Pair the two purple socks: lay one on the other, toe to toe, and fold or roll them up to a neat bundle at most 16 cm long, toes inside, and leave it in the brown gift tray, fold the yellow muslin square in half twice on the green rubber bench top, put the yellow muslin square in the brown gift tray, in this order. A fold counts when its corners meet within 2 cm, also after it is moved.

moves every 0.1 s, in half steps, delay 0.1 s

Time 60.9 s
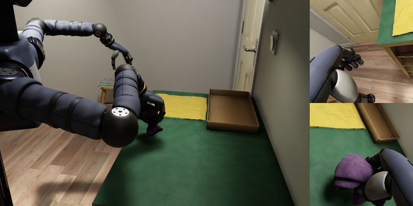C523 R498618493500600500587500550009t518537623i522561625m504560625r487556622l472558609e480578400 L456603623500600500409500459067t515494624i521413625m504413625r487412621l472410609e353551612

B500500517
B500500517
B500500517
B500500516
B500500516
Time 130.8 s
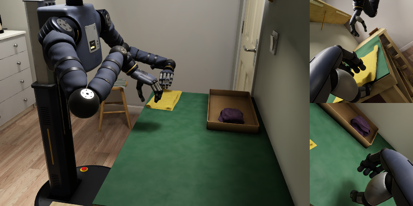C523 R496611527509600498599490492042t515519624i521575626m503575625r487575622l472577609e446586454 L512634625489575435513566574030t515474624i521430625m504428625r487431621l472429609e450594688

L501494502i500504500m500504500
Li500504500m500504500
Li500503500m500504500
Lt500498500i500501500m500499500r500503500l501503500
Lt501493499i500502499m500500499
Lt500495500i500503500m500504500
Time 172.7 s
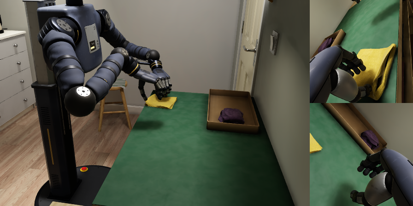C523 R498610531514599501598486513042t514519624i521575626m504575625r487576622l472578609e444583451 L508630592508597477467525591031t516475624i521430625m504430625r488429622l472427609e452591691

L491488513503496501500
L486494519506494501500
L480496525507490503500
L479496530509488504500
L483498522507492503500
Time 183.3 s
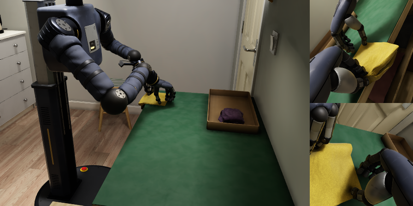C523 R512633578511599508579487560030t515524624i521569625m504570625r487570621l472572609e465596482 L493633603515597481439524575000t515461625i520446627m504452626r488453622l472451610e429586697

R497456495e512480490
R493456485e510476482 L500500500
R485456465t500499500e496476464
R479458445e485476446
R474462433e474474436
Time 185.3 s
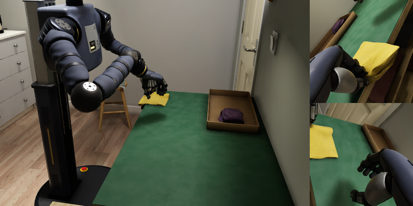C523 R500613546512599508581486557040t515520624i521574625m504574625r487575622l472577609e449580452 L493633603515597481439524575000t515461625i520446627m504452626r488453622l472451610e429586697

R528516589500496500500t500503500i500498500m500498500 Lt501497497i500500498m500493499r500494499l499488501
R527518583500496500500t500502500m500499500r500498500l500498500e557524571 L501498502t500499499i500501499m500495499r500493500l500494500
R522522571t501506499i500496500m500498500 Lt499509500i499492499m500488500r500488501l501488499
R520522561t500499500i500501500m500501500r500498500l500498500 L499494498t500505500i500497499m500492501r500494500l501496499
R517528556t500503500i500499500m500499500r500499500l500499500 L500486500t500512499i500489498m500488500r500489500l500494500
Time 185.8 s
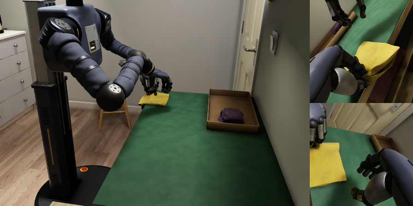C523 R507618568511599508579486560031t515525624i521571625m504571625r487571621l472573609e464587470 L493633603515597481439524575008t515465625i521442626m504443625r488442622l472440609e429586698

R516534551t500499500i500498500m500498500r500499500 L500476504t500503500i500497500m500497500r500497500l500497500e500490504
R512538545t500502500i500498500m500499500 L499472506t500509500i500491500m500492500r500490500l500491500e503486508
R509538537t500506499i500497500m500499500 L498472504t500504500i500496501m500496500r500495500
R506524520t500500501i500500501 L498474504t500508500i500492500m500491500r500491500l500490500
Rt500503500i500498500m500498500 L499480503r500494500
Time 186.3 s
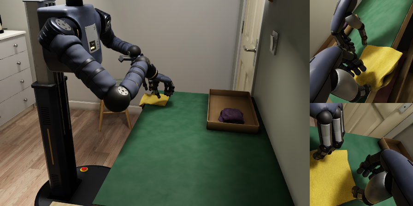C523 R511627580511599508579486560026t515528624i521569625m504570625r487570621l472572609e468594482 L493626604515597481439524575028t515475624i521432625m504432625r488432622l472430609e430583699

Rt500496501i500501500m500499501 L501490502
hold
Ri500501500
R500500500
R500502500
R500518500
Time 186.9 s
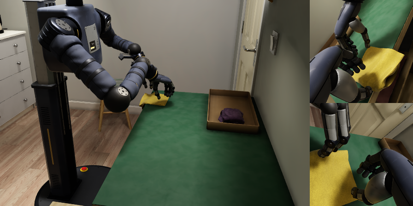C523 R511628580511599508579486560030t515525625i521569625m504569626r487570621l472572609e468594483 L493624604515597481439524575038t515479624i521427625m504426625r488426622l472425609e431581700

R500532500
R499532498
R500522500
R500512500
hold
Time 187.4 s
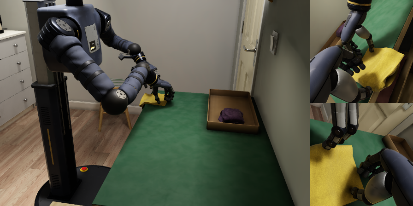C523 R511634580511599509579486560030t515525625i521569625m504569626r487570621l472572609e466597483 L493624604515597481439524575038t515479624i521427625m504426625r488426622l472425609e431581700

hold
R502504506
R501504513
R501504516
R501504516m500500499
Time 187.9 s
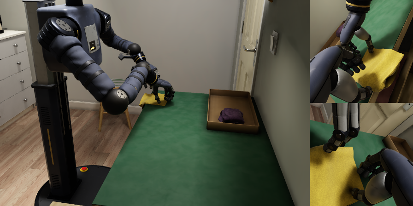C523 R511634582511599508579486560031t514524625i521569625m504569626r487570621l472572609e466597484 L493624604515597481439524575038t515479624i521427625m504426625r488426622l472425609e431581700

R502504518
R501504516t503500500e508498512
hold
R500502504t503501499
R501488502
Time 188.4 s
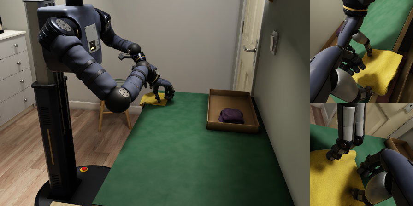C523 R511634585511599508579486560031t514524624i521569625m504569625r487570621l472572609e468597487 L493624604515597481439524575038t515479624i521427625m504426625r488426622l472425609e431581700

R500474500t503501500
R500468496t501500500 L500500500
R498470485t499500500
R497474466t498500500
R496478453
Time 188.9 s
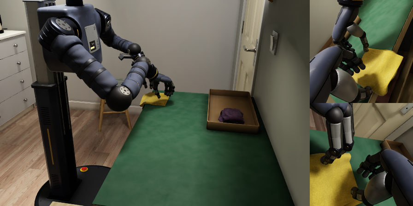C523 R511627583511599509579486560030t516525624i521569625m504569625r487570621l472572609e469595486 L493624604515597481439524575038t515479624i521427625m504426625r488426622l472425609e431581700

R496488464
hold
hold
hold
R500500500
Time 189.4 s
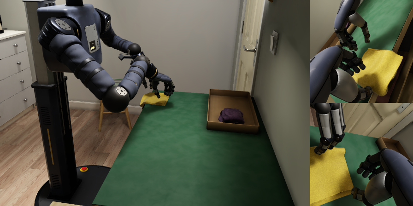C523 R511625577511599509579486560030t515525624i521569625m504569625r487570621l472572609e467593480 L493624604515597481439524575038t515479624i521427625m504426625r488426622l472425609e431581700

R498502501
R496514519
R494528535
R495532529
R499530513
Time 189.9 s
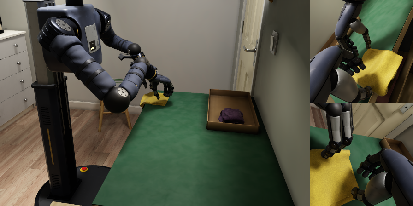C523 R510629582511599508579486560030t515525624i521569625m504569625r487570621l472572609e467595484 L493624604515597481439524575038t515479624i521427625m504426625r488426622l472425609e431581700

R499524503
R499522498
R499514498e499498498
hold
Rt500499501
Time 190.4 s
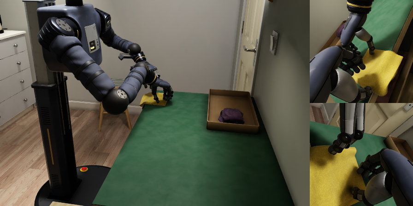C523 R509634583511599508579486560029t515525624i521569625m504569625r487570621l472572609e466597485 L493624604515597481439524575038t515479624i521427625m504426625r488426622l472425609e431581700

hold
R502504499
R507504496
R512504492t500498500
R516504488
R516504488
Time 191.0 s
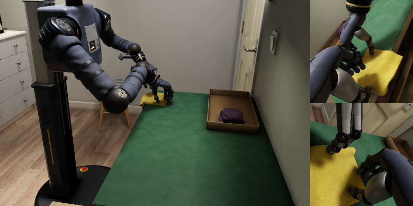C523 R510634582511599509579486560030t516524625i521569625m504569625r487570621l472572609e467597485 L493624604515597481439524575038t515479624i521427625m504426625r488426622l472425609e431581700

R516504488
R514504489
R511504491t497499500
R506502494
R502486496
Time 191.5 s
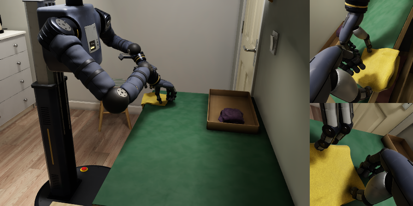C523 R514634580511599509579486560030t517524624i521569625m504569625r487570621l472572609e467595483 L493624604515597481439524575038t515479624i521427625m504426625r488426622l472425609e431581700

R502470496t497499501
R498462489t499500500
R490464478t501501500
R480470458
R476474444
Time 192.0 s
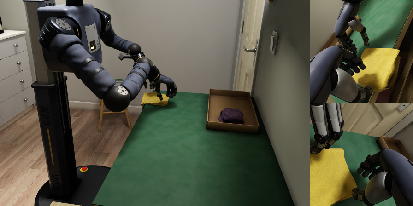C523 R513627577511599508579486560030t514524624i521569625m504569625r487570621l472572609e468593481 L493624604515597481439524575038t515479624i521427625m504426625r488426622l472425609e431581700

R484484460
R493496485
hold
hold
hold
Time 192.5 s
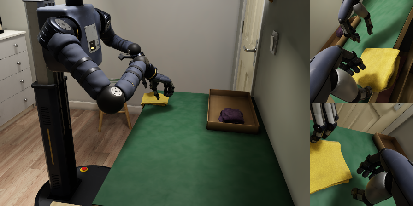C523 R510624569511599509579486560030t515524625i521569625m504569625r487570621l472572609e464591473 L493624604515597481439524575038t515479624i521427625m504426625r488426622l472425609e431581700

hold
R494502468500498500500t500499500i500502500m500502500r500502500l500501500e486486466
R489506438501496497500t500497500i500503500m500504500r500503500l500503500
R485508424502494496500r500503500
R482508424503494498500t501496500i500503500m500503500r500503500l500503500
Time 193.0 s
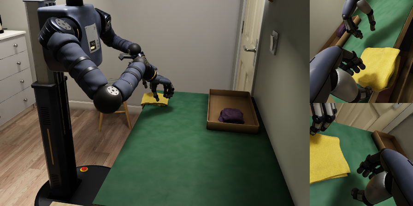C523 R509624563512599509578485561033t514523625i521571625m504571625r487572621l472573609e461588467 L493624604515597481439524575038t515479624i521427625m504426625r488426622l472425609e431581700

R485508424502496499500
R486508433502496499500
R492504458r500501500
hold
R500500500
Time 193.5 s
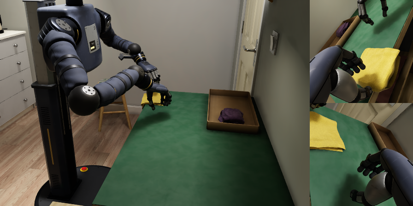C523 R505626546513599511575483563040t515519625i521574625m504574625r487575622l472576609e446582451 L493624604515597481439524575038t515479624i521427625m504426625r488426622l472425609e431581700

hold
hold
hold
R503502505512486490500t500501500i500499500r500499500
R506502513526470481500r500498500l500499500
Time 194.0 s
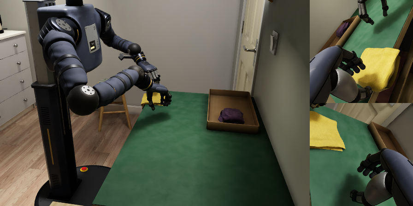C523 R505626546513599511575483563040t515519625i521574625m504574625r487575622l472576609e446582451 L493624604515597481439524575038t515479624i521427625m504426625r488426622l472425609e431581700

R507504515532466480500t500506499i500497500m500499500
R507504515532466480500t500502500i500499500m500498500
R507504515528470480500t500504499i500498499m500499500
R510502515524474482500t500499500i500501500m500499500
R511502514525474484500t499500500i500499500m500501500r500499500l500499500e580410513
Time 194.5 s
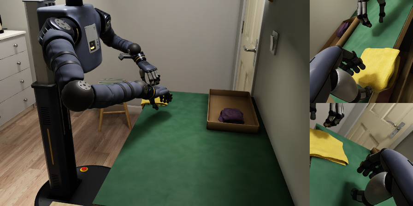C523 R507627551523589540549454574034t515523624i521572625m504573625r487573622l472575609e445576447 L493624604515597481439524575038t515479624i521427625m504426625r488426622l472425609e431581700

R514504510528472480500t500504500i500498500m500499500e582422528
R505506511525472484500t499500500i500500501m499500500
R502502506513484491500t500498500i500501500m500499500
Ri500501500
hold
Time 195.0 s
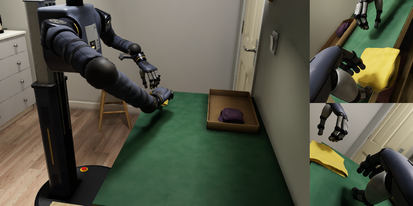C523 R510627554523575562526434570033t515524624i521571626m504572625r487572621l472575609e461561452 L494624604515597481439524575038t515479624i521427625m504426625r488426622l472425609e431581700

hold
hold
hold
R498500501
hold
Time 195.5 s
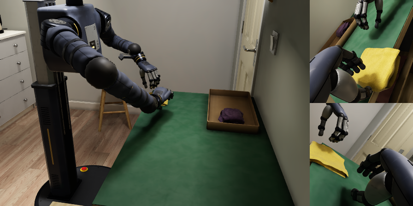C523 R509627554523575562525434570035t515522624i521572625m504572625r487572621l472575609e461561452 L493624604515597481439524575038t515479624i521427625m504426625r488426622l472425609e431581700

hold
R501500502
hold
R501500502t500502500i500498500m500498500r500498500l501498500
R510494527489502505500t500503500m500499500
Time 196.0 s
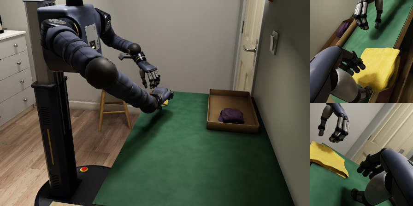C523 R509627555523575562525434570035t515522624i521571625m504572625r487572621l472574609e461561453 L493624604515597481439524575038t515479624i521427625m504426625r488426622l472425609e431581700

R523488559473506510500t500501500l500498500
R528486574465510513500t500502500i500499500l500499500
R526492574466510514500t500500501m500499500
R520496565467512516500t500502500i500499500m499500500
R521500560468512513500t500499500i501500500m500499500
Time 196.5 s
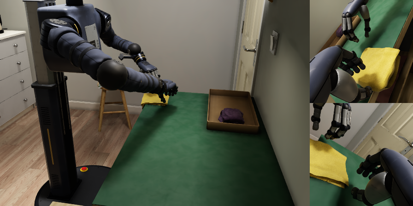C523 R515625570517590540536456582030t515524624i521569625m504570625r487570621l473572609e468565460 L493624604515597481439524575038t515479624i521427625m504426625r488426622l472425609e431581700

R521508555471514514500t500499500i500501500
R519516552473514513500t500499500
R511514533482510509500
R503504512
Ri500499500
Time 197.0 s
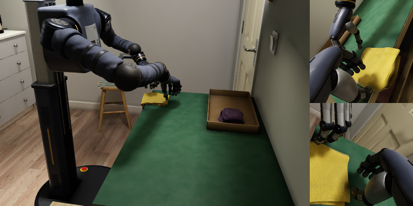C523 R519628582510598518549480585031t515524624i521570625m504570625r487570621l473572609e478572476 L493624604515597481439524575038t515479624i521427625m504426625r488426622l472425609e431581700

hold
hold
hold
R503516501499500498500
R502530499
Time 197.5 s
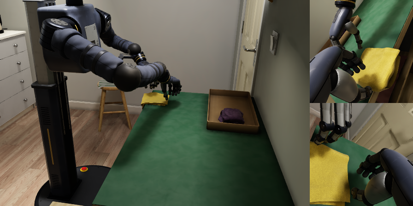C523 R519628581510598518549479585030t515524624i521569625m504570625r487570621l473572609e478572477 L493624604515597481439524575038t515479624i521427625m504426625r488426622l472425609e431581700

R500532500
R500522500
R500510500
R500504500
hold
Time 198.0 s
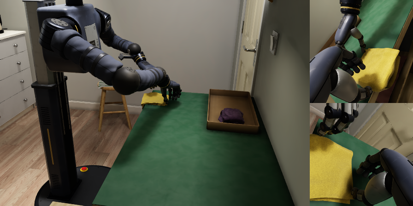C523 R519634581511598518548479585030t515524624i521569625m504570625r487570621l473572609e477575478 L493624604515597481439524575038t515479624i521427625m504426625r488426622l472425609e431581700

hold
R496504500
R491504501
R488504500
R486504500
R486502500t502498501
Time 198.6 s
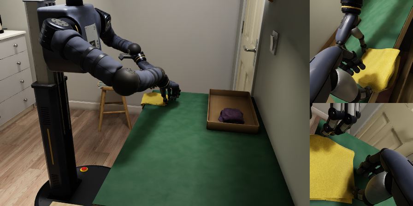C523 R518634581511598518548479585028t513526624i521569625m504570625r487570621l473572609e476576477 L493624604515597481439524575038t515479624i521427625m504426625r488426622l472425609e431581700

R487502499
R492504498t503497501
R494500499
R497486499t503496501
R497470499t503495501
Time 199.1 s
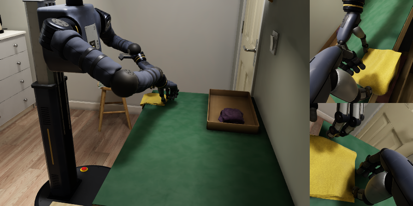C523 R515634581511598518548479585029t515526624i521569625m504570625r487570621l473572609e475577477 L493624604515597481439524575038t515479624i521427625m504426625r488426622l472425609e431581700

R497466492503500498500t500499500
R497474481508496495500
R494482461520492490500t499502499
R490488447527490487500
R486494440529488486500 L499500498
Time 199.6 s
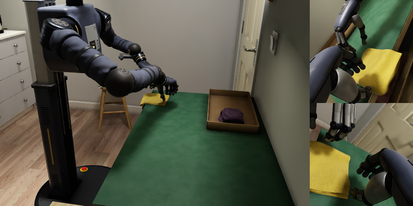C523 R515627576515595528544468584030t516524624i521569625m504570625r487570621l473572609e472574470 L493624604515597481439524575038t515479624i521427625m504426625r488426622l472425609e431581700

R485498439529488486500t499500500
R486502440529490486500
R487506442530490488500
R487508442529490489500
R487508442527492490500
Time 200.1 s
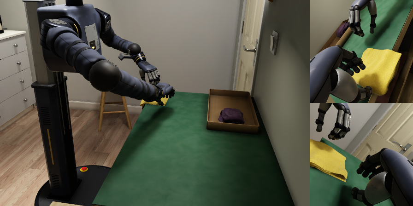C523 R511626561523581554530441575030t515524624i521569625m504570625r487570621l473572609e463564455 L493624604515597481439524575038t515479624i521427625m504426625r488426622l472425609e431581700

R489506464517494494500
hold
R499500503
hold
R500498507497500502500
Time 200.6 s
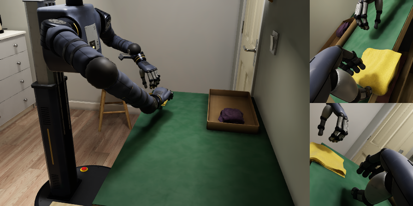C523 R509627555524574563525433570030t515524624i521569625m504569625r487570621l473572609e462561453 L493624604515597481439524575038t515479624i521427625m504426625r488426622l472425609e431581700

R502492537485506507500
R501488568473510513500
R493488578469510515500e485588521
R495490570471510514500e480610532
R498496560473514513500e494600551
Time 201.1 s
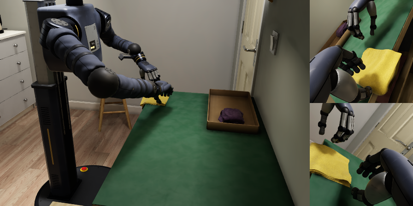C523 R509626568519587546535450579030t515524624i521569625m504569625r487570621l473572609e462570456 L493624604515597481439524575038t515479624i521427625m504426625r488426622l472425609e431581700

R500500559471516514500
R501508561470518517500
R500516559472518515500
R498514542480514510500
R498506515490506504500
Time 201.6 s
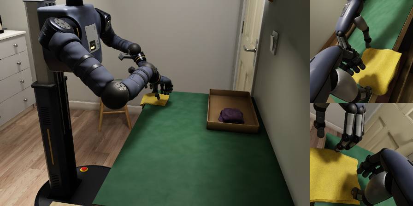C523 R508628583511597520552477582030t515524624i521569625m504569625r487570621l473572609e467587474 L493624604515597481439524575038t515479624i521427625m504426625r488426622l472425609e431581700

R500500500
hold
hold
R500510500
R499524498
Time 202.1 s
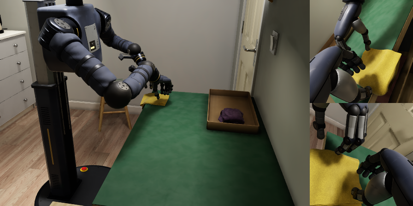C523 R508628584511598518553479582030t515524624i521569625m504569625r487570621l473572609e469588477 L493624604515597481439524575038t515479624i521427625m504426625r488426622l472425609e431581700

R498530497
R499526498
R499518498
hold
hold
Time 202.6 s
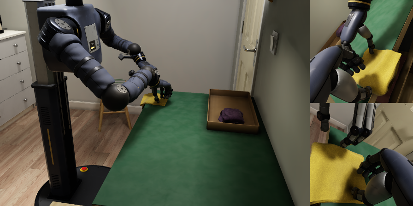C523 R508634583511598518553479582029t515525624i521569625m504569625r487570621l473572609e467590478 L493624604515597481439524575038t515479624i521427625m504426625r488426622l472425609e431581700

hold
R508504497
R513504494t501499501
R515504490
R515504490t499498501
Rt497497500
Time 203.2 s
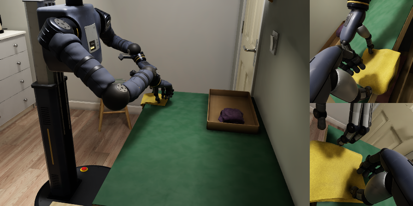C523 R510633582511598518553479582029t517526624i521569625m504569625r487570621l473572609e468589477 L493624604515597481439524575038t515479624i521427625m504426625r488426622l472425609e431581700

R504502495
R501488497t496497500
R501470497
R499466491505496497500
R497472481510494494500t500501500
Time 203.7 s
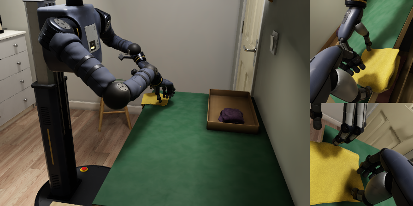C523 R511631581511598517553479582031t514523624i521569625m504569625r487570621l473572609e469588476 L493624604515597481439524575038t515479624i521427625m504426625r488426622l472425609e431581700

R497484462519492488500t501501500
R493490448526486486500
R493496440528484485500
R494498442528486485500
R494502449526488488500
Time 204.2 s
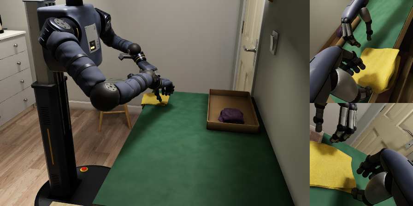C523 R510626571518591536542459581030t515524624i521569625m504569625r487570621l473572609e460583462 L493624604515597481439524575038t515479624i521427625m504426625r488426622l472425609e431581700

R498502456524490489500e531388471
R504504450522492490500e543382489
R503508441524490489500e526418496
R494510447523488492500e511458498
R491506470e506484501
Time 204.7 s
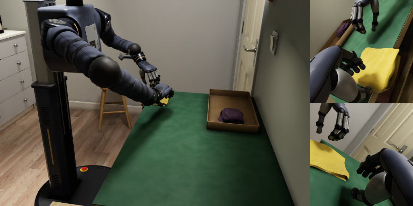C523 R510626558524578558529438573030t515524624i521569625m504569625r487570621l473572609e464560454 L493624604515597481439524575038t515479624i521427625m504426625r488426622l472425609e431581700

R496502493503496501500e504494502
hold
hold
hold
hold
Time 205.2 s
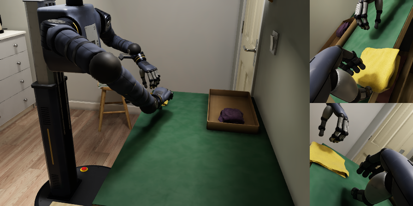C523 R509627555522575563525433570030t515524624i521569625m504569625r487570621l473572609e464557454 L493624604515597481439524575038t515479624i521427625m504426625r488426622l472425609e431581700

L489508502489500490500t500505500i500496500m500496500r500496500l500496500
L481514507479498482500t500504500m500497500r500497500
L476518511475496480500t500507500i500493500m500493500r500493500l500493500
L479518508475496480500t500503500i500497500m500497500r500497500l500497500
L483518504477494479500t500507500i500493500m500493500r500493500l500494500
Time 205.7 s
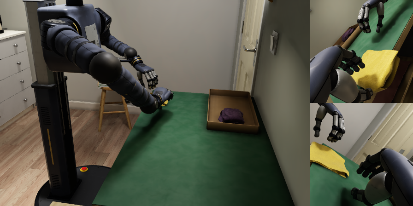C523 R509627555522575563525433570030t515524624i521569625m504569625r487570621l473572609e464557454 L491627605525592470441539571047t515484624i521422625m504422625r488422622l472420610e419579701

R502500499 L487518499479490478500t500503500i500497500m500498500r500497500l500497500
L485518491480486480500t501507500i500493500m500493500r500493500l501494500
L484518482479484482500t501503500i500497500m500497500r500497500l501497500
L485518476481482481500t500507500i500493500m500493500r500493500l501497499
L487518473484480482500t500504500i500497500m500497500r500497500l500498499
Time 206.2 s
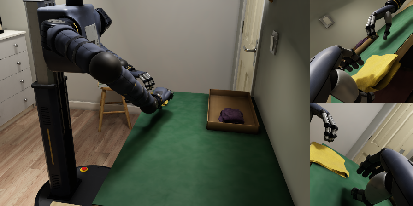C523 R509627555522575563525433570030t515524624i521569625m504569625r487570621l473572609e464557454 L487631603545578456444563554063t515492625i521414625m504414626r488414622l473411609e399586691

L491520470488478484500t500506500i500494500m500494500r500494500l500494498
L494522468490476485500l499493498
L499524465491476487500t500505500i500496500m500496500r500496500l499493497
L504522465494478490500t500503500
L507516467496482493500
